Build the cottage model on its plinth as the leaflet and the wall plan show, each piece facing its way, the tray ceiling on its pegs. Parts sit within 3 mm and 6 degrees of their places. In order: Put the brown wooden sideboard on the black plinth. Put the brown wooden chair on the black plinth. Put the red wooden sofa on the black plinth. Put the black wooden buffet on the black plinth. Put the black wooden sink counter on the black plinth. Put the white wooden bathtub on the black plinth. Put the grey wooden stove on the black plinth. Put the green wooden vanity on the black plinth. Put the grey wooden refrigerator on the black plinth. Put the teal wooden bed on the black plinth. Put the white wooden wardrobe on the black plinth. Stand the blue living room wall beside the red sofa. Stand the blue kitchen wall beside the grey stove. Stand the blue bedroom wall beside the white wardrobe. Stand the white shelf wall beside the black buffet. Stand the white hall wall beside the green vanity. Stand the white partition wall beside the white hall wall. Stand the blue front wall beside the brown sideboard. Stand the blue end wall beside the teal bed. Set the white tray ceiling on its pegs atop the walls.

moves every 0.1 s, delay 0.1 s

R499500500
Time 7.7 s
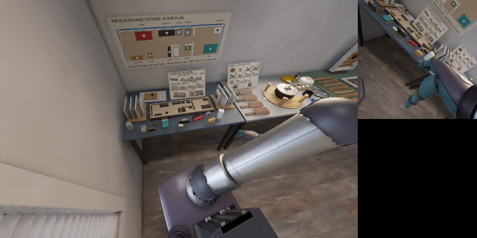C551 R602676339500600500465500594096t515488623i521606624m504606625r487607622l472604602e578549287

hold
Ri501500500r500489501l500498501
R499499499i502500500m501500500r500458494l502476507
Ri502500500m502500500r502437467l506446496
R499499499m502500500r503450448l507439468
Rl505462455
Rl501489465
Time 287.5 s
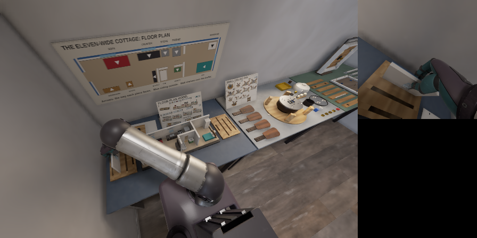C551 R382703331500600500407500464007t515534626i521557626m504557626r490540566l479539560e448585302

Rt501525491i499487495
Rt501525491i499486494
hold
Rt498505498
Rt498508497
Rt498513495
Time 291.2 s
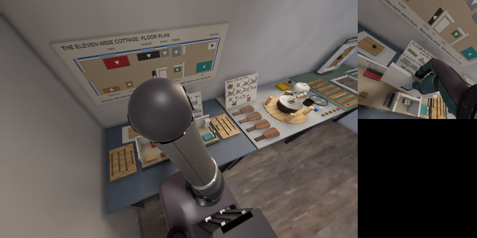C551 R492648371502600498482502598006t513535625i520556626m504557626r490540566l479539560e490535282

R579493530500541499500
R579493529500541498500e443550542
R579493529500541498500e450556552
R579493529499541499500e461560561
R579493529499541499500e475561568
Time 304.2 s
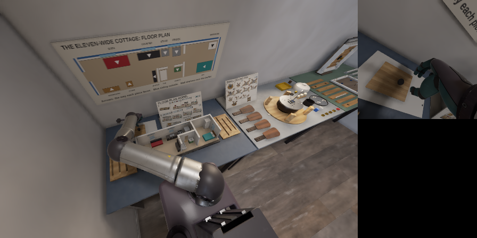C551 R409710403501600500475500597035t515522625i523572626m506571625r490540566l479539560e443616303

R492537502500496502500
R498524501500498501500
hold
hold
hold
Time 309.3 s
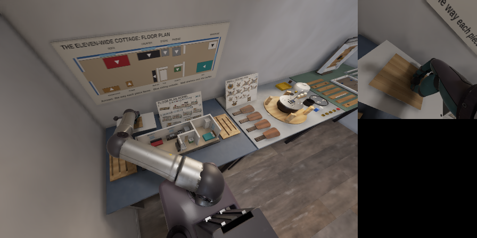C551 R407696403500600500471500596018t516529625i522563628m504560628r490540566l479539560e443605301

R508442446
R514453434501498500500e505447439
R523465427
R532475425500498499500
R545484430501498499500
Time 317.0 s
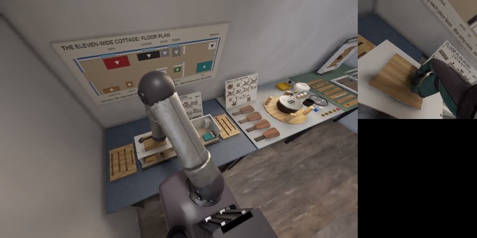C551 R460688357501600500464500593025t516525625i521566628m503564628r490540566l479539560e485551315

Rt499495500i502507498m502507498
Rt499502500i503499499m502501499
hold
Ri501497500
hold
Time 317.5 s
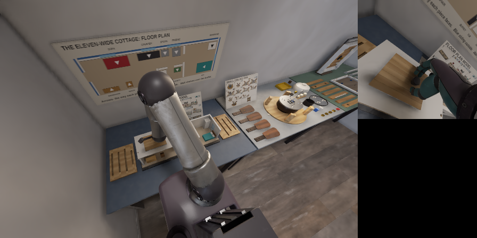C551 R460688356501600500464500593036t515521625i523572626m506573626r490540566l479539560e485551315

R501498500
hold
hold
R502493499
R502483499
R502470499
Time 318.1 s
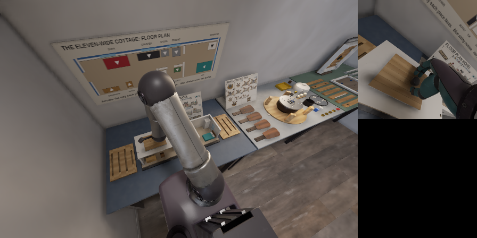C551 R460686356501600500464500593036t515521625i523572626m506573626r490540566l479539560e485549314

R501459499
R501451499
R502447499
R501446499m501499500
R501449499
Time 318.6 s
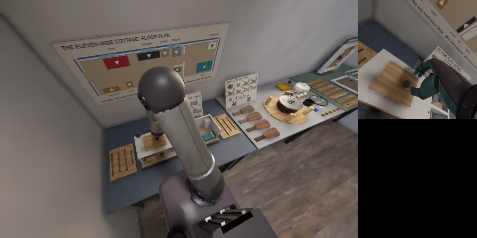C551 R460670357501600501464500593036t515521625i523572626m506573626r490540566l479539560e490540301

R500456499
R500466499
R501477500
R501487500
hold
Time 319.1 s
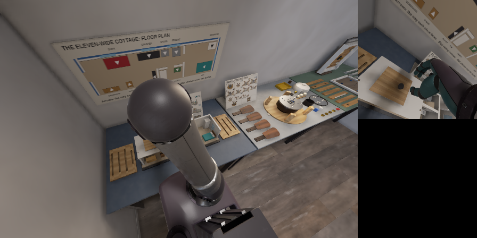C551 R460655357501600500464500593035t515521625i523572626m507572626r490540566l479539560e492535281

hold
hold
hold
hold
hold
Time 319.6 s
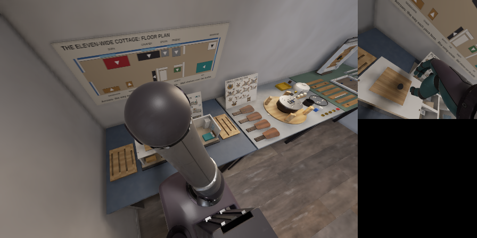C551 R460655357501600500464500593035t515521625i523572626m507572626r490540566l479539560e491535280

R502500499
hold
hold
hold
hold
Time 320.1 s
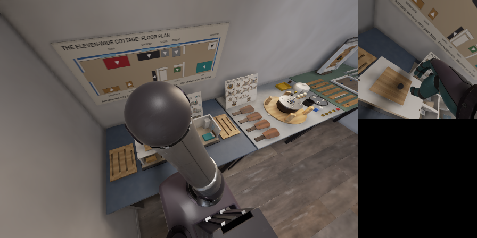C551 R460655356501600500464500593035t515521625i523572626m507572626r490540566l479539560e491535280

done
